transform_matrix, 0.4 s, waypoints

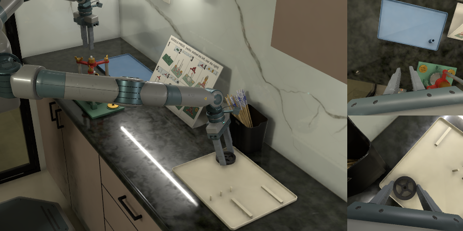R 763 -631 20, 16 -26 -95, -85 -53 0, 78. L 580 278 197, 0 0 -100, 34 -94 0, 31. Base. Camera -241 -1807 1140, 46 72 -52, 85 -53 1
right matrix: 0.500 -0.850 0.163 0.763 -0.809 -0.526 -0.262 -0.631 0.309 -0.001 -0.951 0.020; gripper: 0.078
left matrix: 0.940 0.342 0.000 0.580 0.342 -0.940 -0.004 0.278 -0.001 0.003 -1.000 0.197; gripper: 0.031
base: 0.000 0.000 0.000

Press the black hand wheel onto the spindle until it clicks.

right matrix: 0.493 -0.855 0.158 0.758 -0.813 -0.518 -0.265 -0.617 0.308 0.002 -0.951 0.054; gripper: 0.068
left matrix: 0.940 0.341 0.000 0.581 0.341 -0.940 -0.004 0.278 -0.001 0.004 -1.000 0.197
